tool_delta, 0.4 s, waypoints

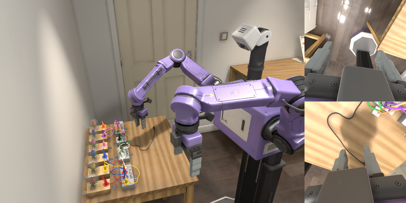R -111 758 1123, 3 100 4, -80 0 60, 36. L 78 501 533, 0 100 0, -36 0 93, 94. Base. Camera 882, -3 47 88, 100 6 0

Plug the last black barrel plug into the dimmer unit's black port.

R422509517486445458500 L500501500 B500500500
